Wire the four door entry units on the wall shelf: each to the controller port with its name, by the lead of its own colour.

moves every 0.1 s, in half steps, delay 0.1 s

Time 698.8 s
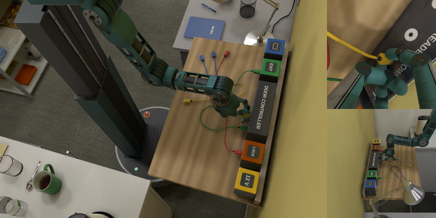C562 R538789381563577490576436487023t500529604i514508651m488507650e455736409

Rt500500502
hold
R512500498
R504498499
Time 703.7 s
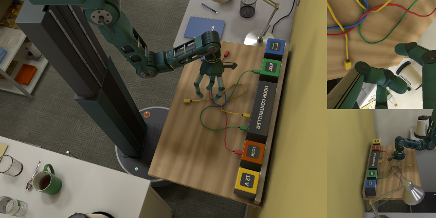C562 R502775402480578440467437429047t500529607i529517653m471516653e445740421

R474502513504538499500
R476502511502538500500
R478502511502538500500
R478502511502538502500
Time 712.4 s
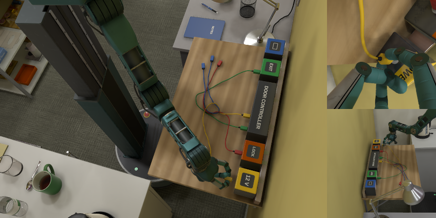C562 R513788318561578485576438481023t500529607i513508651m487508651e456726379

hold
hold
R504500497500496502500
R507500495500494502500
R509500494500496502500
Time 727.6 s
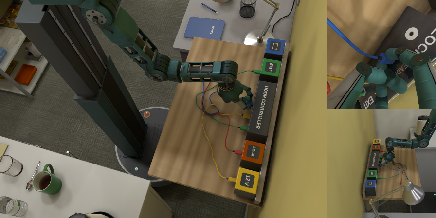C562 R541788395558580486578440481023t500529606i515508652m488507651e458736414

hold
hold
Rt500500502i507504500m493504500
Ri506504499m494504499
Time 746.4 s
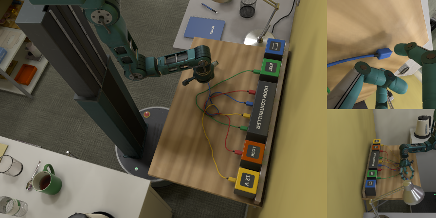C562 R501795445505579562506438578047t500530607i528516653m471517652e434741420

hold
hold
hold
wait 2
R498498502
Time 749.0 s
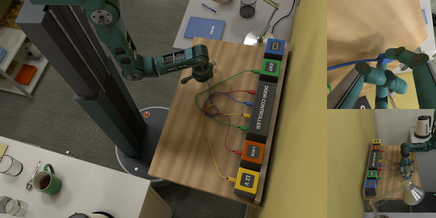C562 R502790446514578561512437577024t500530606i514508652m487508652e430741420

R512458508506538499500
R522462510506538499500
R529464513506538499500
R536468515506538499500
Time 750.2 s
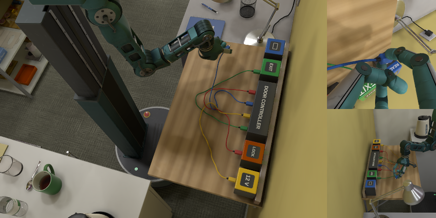C562 R527774456558573537564432535024t500530607i514508652m487508652e446739425

R557498519503538505500
R556502517503538505500
R556504517503538505500
R556504513503538505500
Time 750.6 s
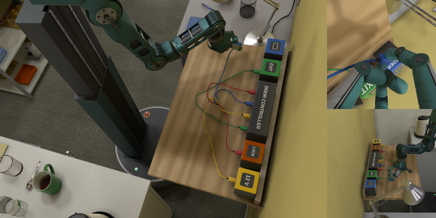C562 R540774459563575521574434514024t500530606i514508652m486508652e457736430

R553506512501538506500
R551510508501538506500
R548514505503538505500
R542520504503538504500
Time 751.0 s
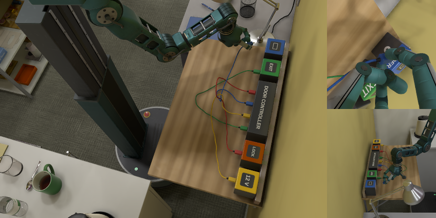C562 R551776461563577504577437491024t500530607i514508652m486508652e469730435

R533526504502538502500
R525530503502538502500
R517534505502536502500
R511536504502530500500
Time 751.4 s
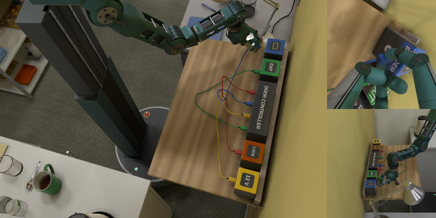C562 R558782461560579487573439468024t500530606i513508652m486508652e475725439

R507534503502522500500
R504522501
R500508500500502500500
R500500500
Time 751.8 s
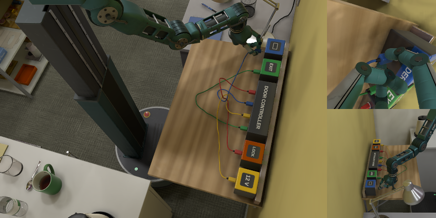C562 R559788461558579480568439459024t500530607i513508652m486508652e477724440

hold
hold
hold
R502498502501510504500
R505498503501516506500
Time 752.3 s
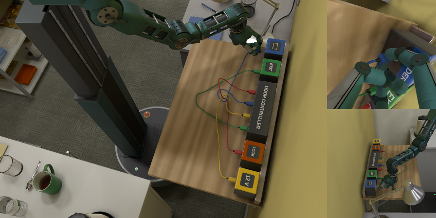C562 R559788461558579479568439458024t500530606i513508652m486508652e478723441

R507498503501512504500
R506500499
R507500496
R509498496
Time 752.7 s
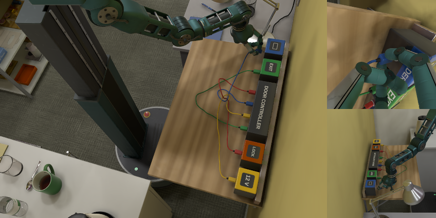C562 R560788461554580476566441453024t500530606i513508652m486508652e480721442

R511500496
R513500495
R515500491
R516500491
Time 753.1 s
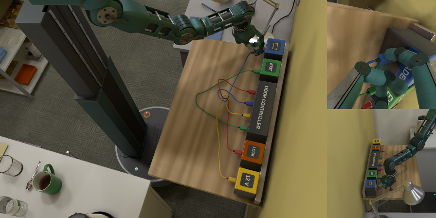C562 R562788461554581476566441453024t500530606i513508652m486508652e483719442

R518502490
R516502491
R514500489
hold
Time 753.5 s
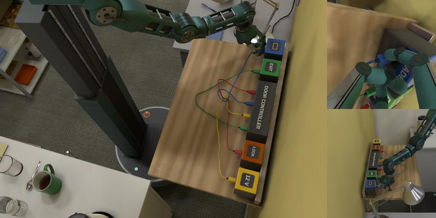C562 R563788460554581476567442454024t500530606i512507651m486508652e485717442

hold
Ri492495496
R510500490
R507500493
R501500496
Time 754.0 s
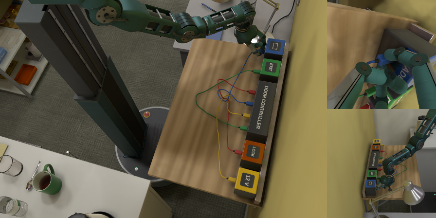C562 R563788460554581476567442454024t500530607i512507651m485508652e484717442

R500500498500502500500
R498500498
R498500500
hold
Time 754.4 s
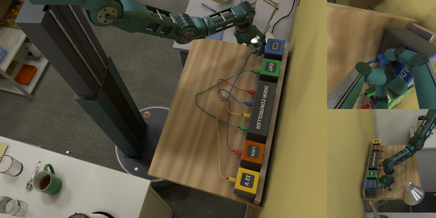C562 R563788460554581476566442453024t500530606i513507651m485508652e484718442

hold
hold
Ri506504499m494504499
hold
Ri506504499m494504499
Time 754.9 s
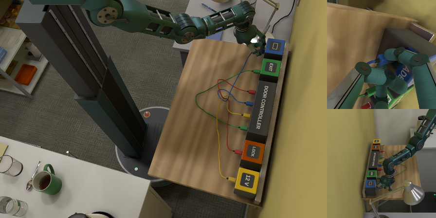C562 R563788460554581476566442453027t500530607i515508650m483510652e484718442

Ri507504499m492505500
Ri510506501m492504501
Ri510506503m495503501
Ri514508504
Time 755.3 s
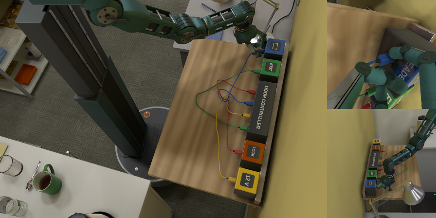C562 R563788460554581476566442453038t500530606i521512650m475514652e483718442

Ri515509503
R506498499i515509503
hold
hold
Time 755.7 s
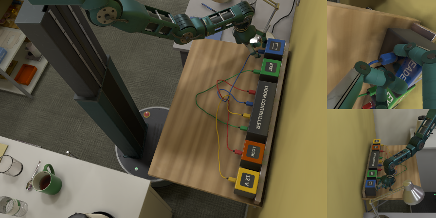C562 R562788460554581476567442453045t500530607i528516652m473515652e483719442

Ri511506502
R508496500i509505503
R496486503500500498500i508505503
R485474507499498496500i507504502
R469460510493494493500i504502501
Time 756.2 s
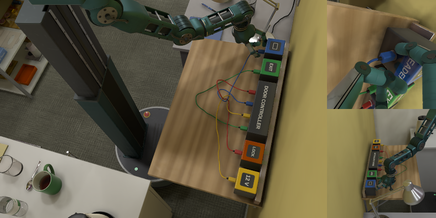C562 R561786461555580476566441454049t500530606i533519654m473515652e480721441

R456448513488488490500i496498499
R433446522485486487500i494496498
R414452527485484485500i494497498
R408460529484484483500
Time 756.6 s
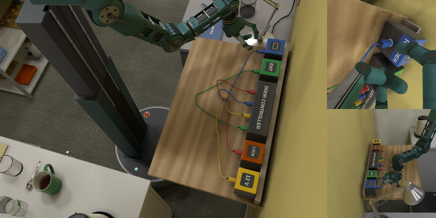C562 R547775465564572475564431467046t500530606i529517653m473515652e465730441

R413468525484484483500
R431478520487488486500
R454486513490490490500
R477494507495494493500
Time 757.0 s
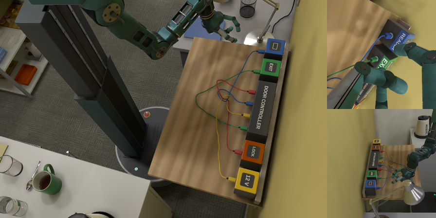C562 R533769470574563475559422480045t500530606i528516652m473515652e452736439

hold
R500500500
hold
hold
hold
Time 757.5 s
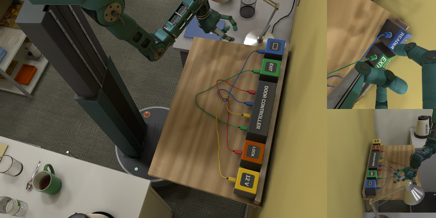C562 R532769470575561476558421481045t500530606i528516652m473515652e451736439

hold
hold
hold
hold
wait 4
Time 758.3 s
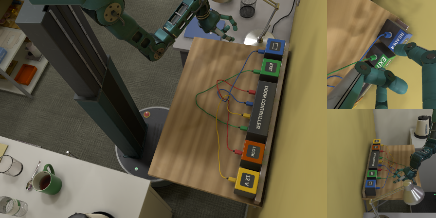C562 R532769470575561476558421481045t500530606i528516652m473515652e451736439

hold
hold
hold
hold
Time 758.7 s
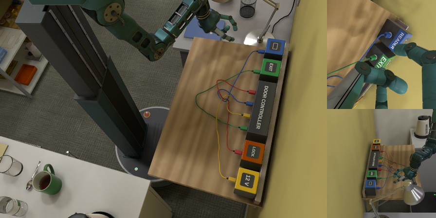C562 R532769470575561476558421481045t500530607i528516652m473515652e451736439

done
